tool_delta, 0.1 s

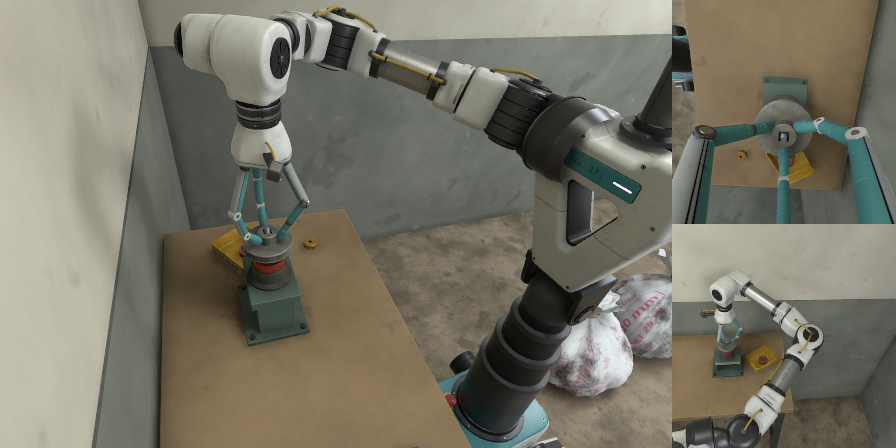R -90 442 507, 0 100 0, -99 0 16, 28, tips 0 -21 199, 17 10 199, -18 10 199. Camera 648, 4 63 77, 100 -6 0

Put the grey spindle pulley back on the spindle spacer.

R500500502500500500485t500518494i477485490m523487491
